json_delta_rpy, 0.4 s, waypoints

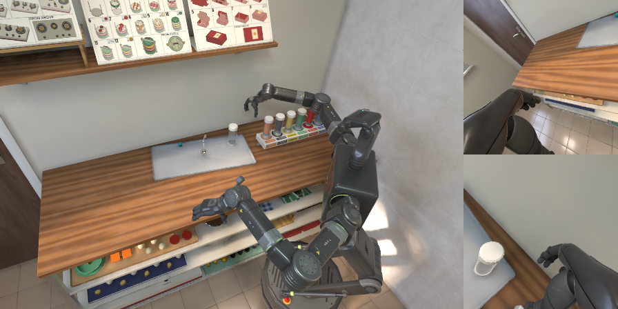R 571 -520 1057, 0 0 -100, 81 -59 0, 70, tips 15 4 124, 24 89 125, 6 89 125, -10 40 66, -22 39 59. L 511 339 1109, 0 0 -100, -100 0 0, 96, tips 15 12 123, 21 -106 124, 4 -106 125, -13 -107 122, -28 -104 102. Base. Camera 267 958 2064, 20 -71 -68, -95 -31 4

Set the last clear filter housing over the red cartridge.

{"right": {"position": {"x": 89.9, "y": 66.5, "z": -48.7}, "rotation": {"roll": -0.1, "pitch": -0.4, "yaw": -4.8}, "thumb": {"thumb_x": 0.1, "thumb_y": 0.1, "thumb_z": 0.0}, "index": {"index_x": 0.0, "index_y": 0.1, "index_z": 0.0}, "middle": {"middle_x": 0.0, "middle_y": 0.2, "middle_z": 0.0}, "little": {"little_x": 0.2, "little_y": -0.1, "little_z": 0.0}}, "left": {"position": {"x": 0.7, "y": 0.8, "z": -0.3}}, "base": {"forward": -0.1, "left": -0.1, "turn_left": 0.0}}
